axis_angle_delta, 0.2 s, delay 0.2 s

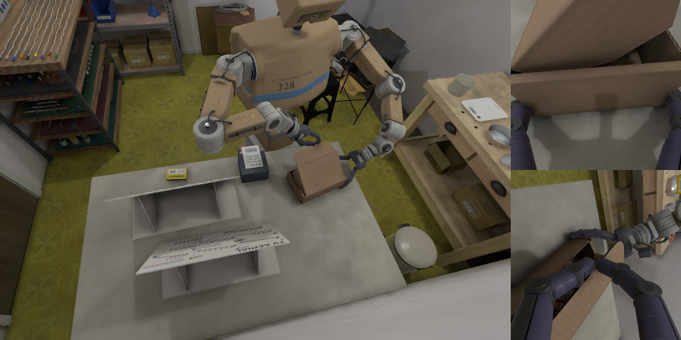R 331 -46 163, 26 71 -66, 41 54 74, 0, tips 0 -9 146, 0 8 147. L 441 30 18, -10 -84 -53, -99 12 0, 126, tips 0 78 144, 0 -70 147. Base. Camera 742 -608 973, -43 29 -85, 49 87 6

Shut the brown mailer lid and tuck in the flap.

right position: 0.7 0.0 -1.0; rotation: -0.01 0.07 -1.00 0.2; gripper: 0.0; thumb: 0.0 0.1 0.1; index: 0.0 0.0 0.0
left position: 0.0 0.0 0.0; rotation: 0.11 0.72 -0.69 0.2; gripper: 11.7; thumb: 0.0 -2.6 0.7; index: 0.0 4.1 0.5
base: 0.0 0.0 0.0
